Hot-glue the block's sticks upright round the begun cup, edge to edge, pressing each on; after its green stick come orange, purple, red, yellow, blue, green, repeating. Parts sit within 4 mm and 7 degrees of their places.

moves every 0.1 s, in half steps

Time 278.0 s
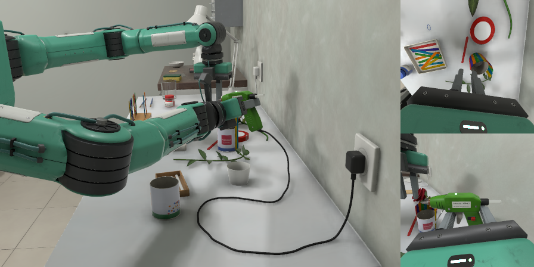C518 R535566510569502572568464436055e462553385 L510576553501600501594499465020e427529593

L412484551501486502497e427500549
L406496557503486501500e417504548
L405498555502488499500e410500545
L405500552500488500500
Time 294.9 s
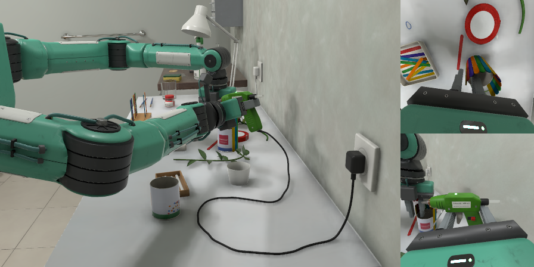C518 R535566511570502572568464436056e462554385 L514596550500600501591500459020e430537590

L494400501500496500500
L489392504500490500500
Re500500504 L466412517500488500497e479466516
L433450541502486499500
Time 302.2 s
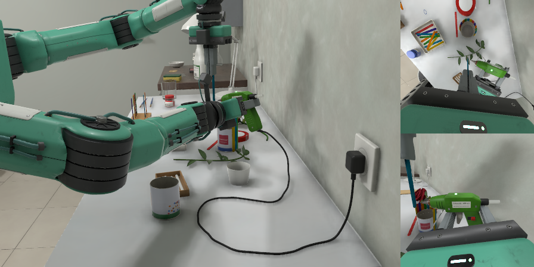C518 R535566511570502572568464436055e462553385 L510548523500600500583500444001e440518580

L506502494
L512506493
L509510492
L504508495
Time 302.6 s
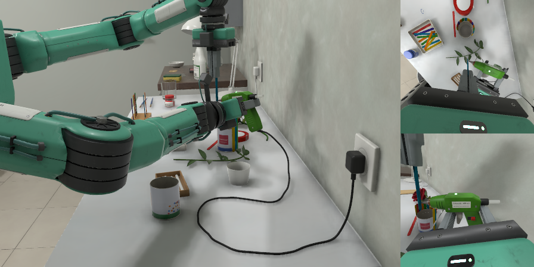C518 R535566510570502572568464436055e462553385 L512550522500600500583500444001e442519578

hold
hold
R497496499500500500491 L496498498
hold
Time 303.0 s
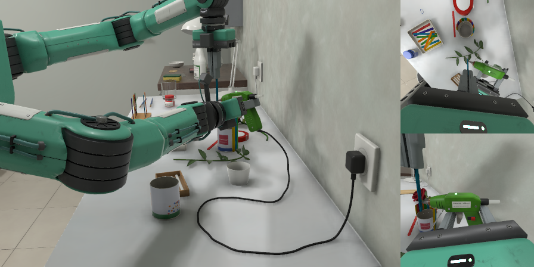C518 R535566511570503572568464436053e462553385 L512550522500600500583500444001e442519578

hold
hold
R496496498500500500503 L499498498
L499508498
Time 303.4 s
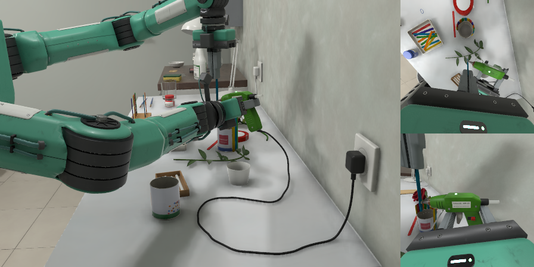C518 R535566511570503572568464436056e462552385 L512551522500600500583500444001e442519578

L498518497
L498526497
L499528498
L497524499
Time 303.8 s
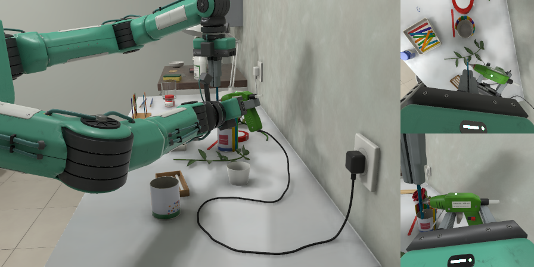C518 R535566511570503572568464436056e462552385 L512557522500600500583500444001e442522579

L496518498
L498510497
hold
hold
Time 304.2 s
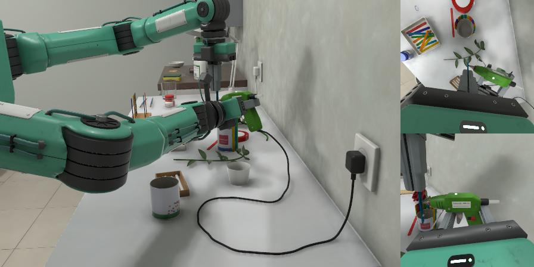C518 R535566511570503572568464436056e462552385 L512559521500600500583500444001e441523579

R499496498502500499490
hold
R496498498
hold
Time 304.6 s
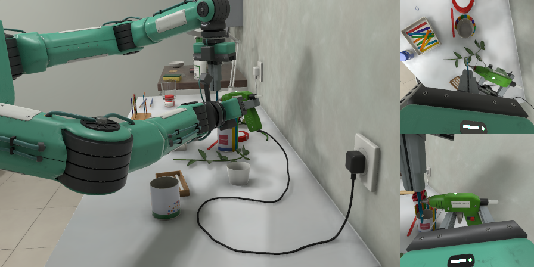C518 R535566510570502572567464435052e462553385 L512559522500600500583500444001e441523579

R497498499500498500503
R497498499 L499500498
L496504500
L485504513
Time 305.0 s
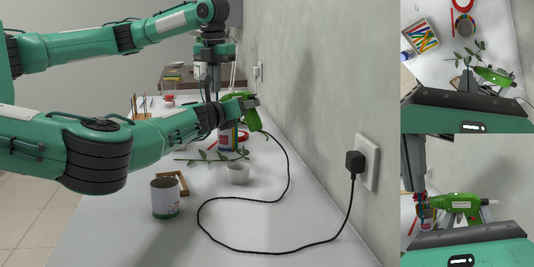C518 R535566511569502572568464436056e462553385 L512560522500600500583500444001e441523579

L475502533502496499500
L474496563500484500500e462500538
L481496587500476500500e453500543
L487516593500470500500e454510540
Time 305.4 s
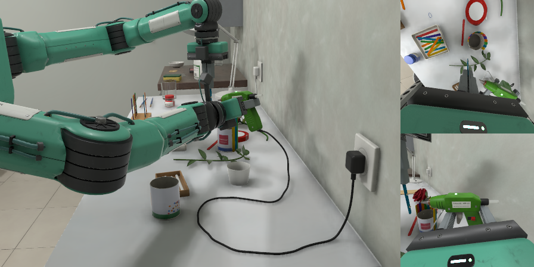C518 R535566511569502572568464436056e462553385 L508560535501600500588500453001e433523588

L489542580500468500500e462518531
L495568547500470500500e477528520
L501586513500474500500e494532506
L508582498500484500500
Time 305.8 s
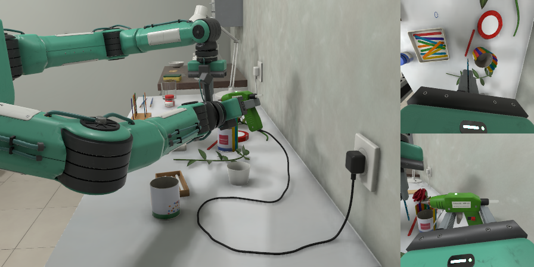C518 R535566511569502572568464436056e462553385 L507577546500600500597500475001e427529593

L514564496500492500500
L514546496
L511530496
L505514497
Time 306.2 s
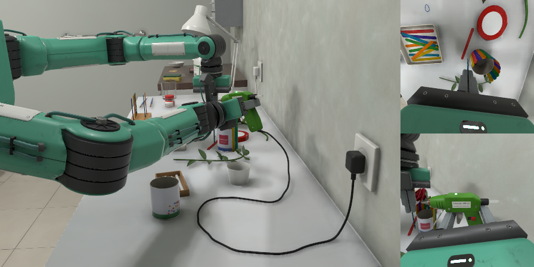C518 R535566511569502572568464436056e462553385 L511586546500600500597500478001e429533591

L501502497
hold
hold
hold
L500496500500508500500
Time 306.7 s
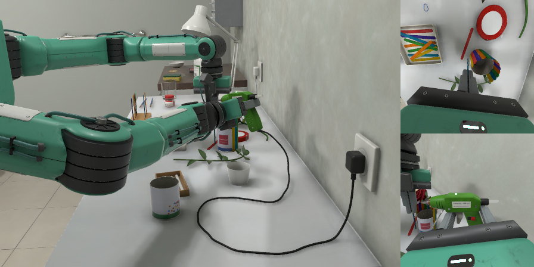C518 R535566511569502572568464436056e462553385 L511586546500600500597500477001e429533591

L503496501500518500500
L503498501500520500500
L503498501500518500500
L503498501500512500500
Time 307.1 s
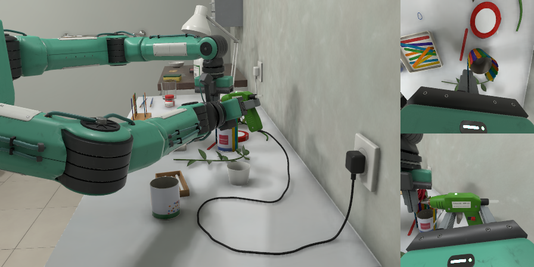C518 R535566511569502572568464436056e462553385 L512586546500600499593500463001e429533591

L503500498500508500500
L502504499500508500500
L498506501500510500500
L498506504502508499500
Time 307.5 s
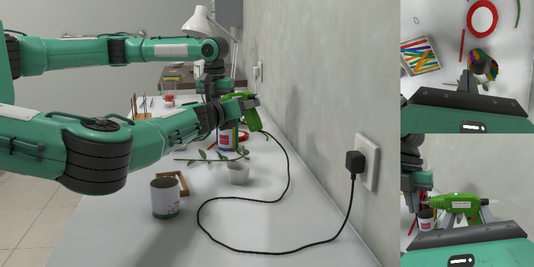C518 R535566511569502572568464436056e462553385 L512588547499600499591500458001e430534590

L499506503
L500506500500496500500
L500506500500488500500
L500504500500484500500
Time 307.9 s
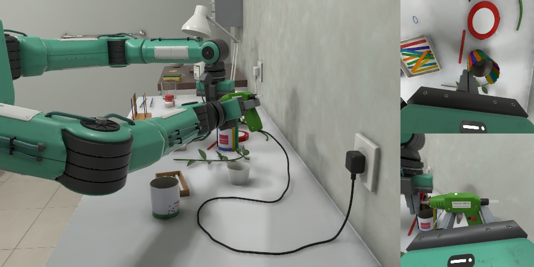C518 R535566511569502572568464436056e462553385 L513590547500600500593500462001e430535590

L500504500500482500500
L501502497500482500500
L501500497500484500500
hold
